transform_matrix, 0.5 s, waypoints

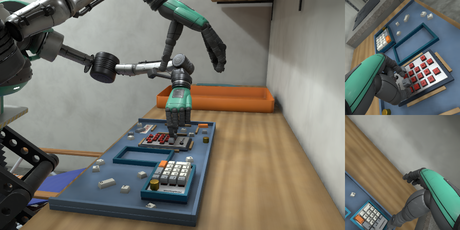R 566 -189 279, 0 0 -100, 100 0 0, 96, tips 15 -12 123, 21 106 124, 4 106 125, -13 107 122, -28 104 102. L 540 45 52, 1 0 -100, 23 97 0, 17, tips 15 -24 124, 15 -68 125, 6 -43 69, -10 -40 61, -21 -39 56. Base. Camera 498 -825 347, 4 96 -27, 100 -5 -1
right matrix: 0.000 1.000 -0.001 0.566 1.000 0.000 0.000 -0.189 0.000 -0.001 -1.000 0.279; gripper: 0.096; thumb: 0.015 -0.012 0.123; index: 0.021 0.106 0.124; middle: 0.004 0.106 0.125; ring: -0.013 0.107 0.122; little: -0.028 0.104 0.102
left matrix: -0.974 0.228 0.007 0.540 0.228 0.974 -0.002 0.045 -0.007 0.000 -1.000 0.052; gripper: 0.017; thumb: 0.015 -0.024 0.124; index: 0.015 -0.068 0.125; middle: 0.006 -0.043 0.069; ring: -0.010 -0.040 0.061; little: -0.021 -0.039 0.056
base: 0.000 0.000 0.000

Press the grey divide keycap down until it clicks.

right matrix: 0.000 1.000 0.000 0.565 1.000 0.000 0.000 -0.189 0.000 0.000 -1.000 0.279
left matrix: -0.973 0.228 0.027 0.546 0.229 0.968 0.102 0.059 -0.003 0.106 -0.994 0.066; gripper: 0.015; thumb: 0.015 -0.025 0.124; middle: 0.006 -0.043 0.074; ring: -0.010 -0.040 0.065; little: -0.021 -0.039 0.059
